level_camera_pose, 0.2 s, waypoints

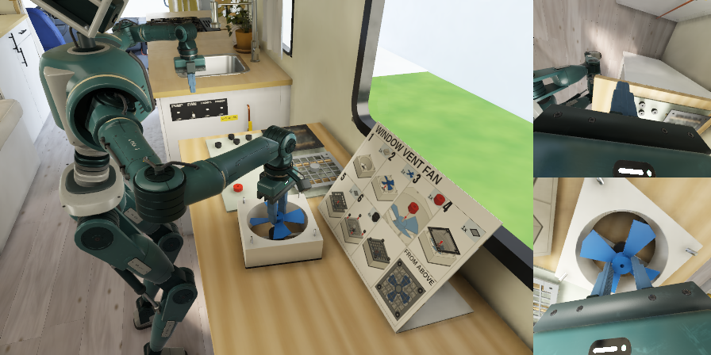R 28 600 718, 0 100 -1, -57 -1 -82, 33. L -285 509 1357, 0 100 0, 96 0 27, 0. Base. Camera 1543, 0 56 83, 100 0 0
R507650430500600499443499418033 L429627589500600500596500527000 B500500500

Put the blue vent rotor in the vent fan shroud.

R507651430500600499443499418022
